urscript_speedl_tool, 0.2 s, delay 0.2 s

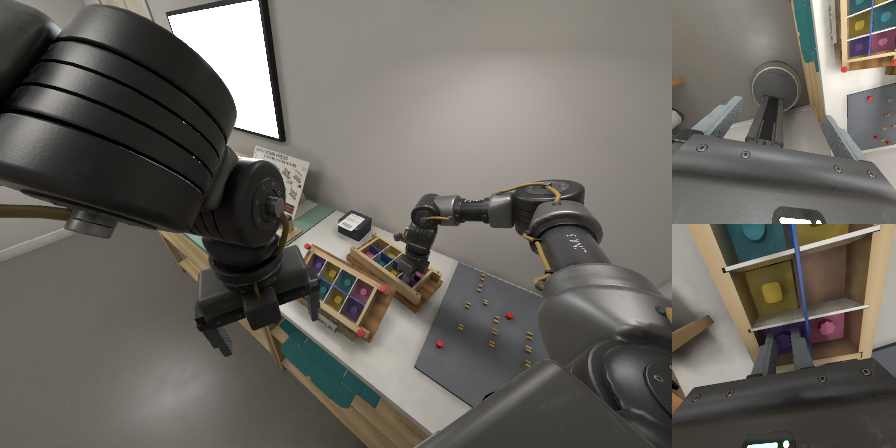R 251 626 505, 0 100 0, 74 0 67, 20. L -90 306 164, 0 100 0, 91 0 40, 110. Base. Camera 1545, 0 60 80, 100 0 0

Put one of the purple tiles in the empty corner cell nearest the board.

speedl(in_tool([0.000, 0.000, 0.023, 0.00, 0.00, 0.00]), a=5) # right
rq_move(255) # right
speedl(in_tool([0.000, 0.000, 0.000, 0.00, 0.00, 0.00]), a=5) # left
rq_move(0) # left
set_base([0.000, 0.000, 0.00])
